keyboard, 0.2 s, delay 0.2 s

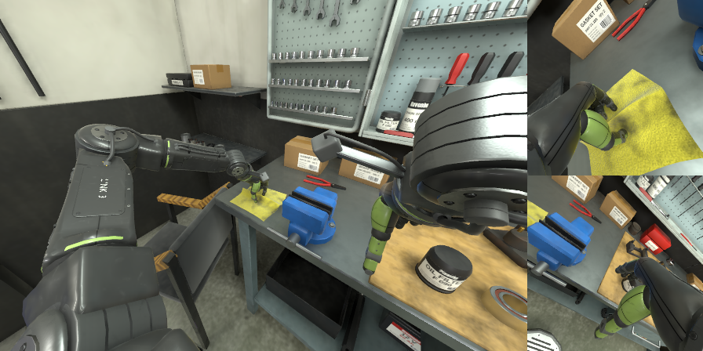R 186 239 193, 0 100 0, 60 0 80, 96, tips 15 -12 123, 21 106 124, 4 106 125, -13 107 122, -28 104 102. L -16 446 565, 0 100 1, -59 1 -81, 22, tips 15 -22 124, 15 -75 125, 6 -44 72, -10 -40 64, -21 -39 58. Camera 1381, 0 52 85, 100 0 0

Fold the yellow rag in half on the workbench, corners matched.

R> d1 L> a7 r13 s16 i3 l2 z19 thumb 0 16 0 index 0 -15 0 middle 0 0 2 ring 0 0 2 little 0 0 2
